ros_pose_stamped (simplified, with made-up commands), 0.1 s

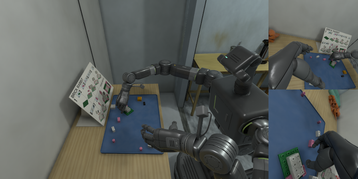R 659 -207 62, 27 -6 -96, 23 97 0, 25, tips 15 19 124, 15 75 125, 6 43 75, -10 40 66, -21 39 59. L 501 166 336, 0 -84 -54, -100 -3 4, 96, tips 15 12 123, 21 -106 124, 4 -106 125, -13 -107 122, -28 -104 102. Camera 597 504 789, -3 -78 -62, -99 8 -6
right_pose: {position: {x: 0.6594, y: -0.2073, z: 0.0616}, orientation: {x: 0.112, y: 0.984, z: -0.015, w: 0.139}}
right_gripper: {position: 0.0254}
right_thumb: {thumb_x: 0.0148, thumb_y: 0.0188, thumb_z: 0.1241}
right_index: {index_x: 0.0148, index_y: 0.0753, index_z: 0.1254}
right_middle: {middle_x: 0.0064, middle_y: 0.0432, middle_z: 0.0745}
right_ring: {ring_x: -0.0098, ring_y: 0.0399, ring_z: 0.0660}
right_little: {little_x: -0.0214, little_y: 0.0394, little_z: 0.0594}
left_pose: {position: {x: 0.5006, y: 0.1664, z: 0.3360}, orientation: {x: 0.634, y: -0.605, z: 0.334, w: 0.347}}
left_gripper: {position: 0.0960}
left_thumb: {thumb_x: 0.0150, thumb_y: 0.0119, thumb_z: 0.1231}
left_index: {index_x: 0.0211, index_y: -0.1056, index_z: 0.1242}
left_middle: {middle_x: 0.0040, middle_y: -0.1062, middle_z: 0.1253}
left_ring: {ring_x: -0.0126, ring_y: -0.1069, ring_z: 0.1215}
left_little: {little_x: -0.0281, little_y: -0.1044, little_z: 0.1022}

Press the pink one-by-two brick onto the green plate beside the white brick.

right_pose: {position: {x: 0.6741, y: -0.1793, z: 0.0556}, orientation: {x: 0.048, y: 0.978, z: -0.005, w: 0.203}}
right_gripper: {position: 0.0253}
right_thumb: {thumb_x: 0.0155, thumb_y: 0.0183, thumb_z: 0.1241}
right_index: {index_x: 0.0147, index_y: 0.0753, index_z: 0.1253}
right_middle: {middle_x: 0.0064, middle_y: 0.0432, middle_z: 0.0746}
right_ring: {ring_x: -0.0099, ring_y: 0.0400, ring_z: 0.0659}
right_little: {little_x: -0.0210, little_y: 0.0395, little_z: 0.0595}
left_pose: {position: {x: 0.5007, y: 0.1664, z: 0.3358}, orientation: {x: 0.634, y: -0.606, z: 0.334, w: 0.347}}
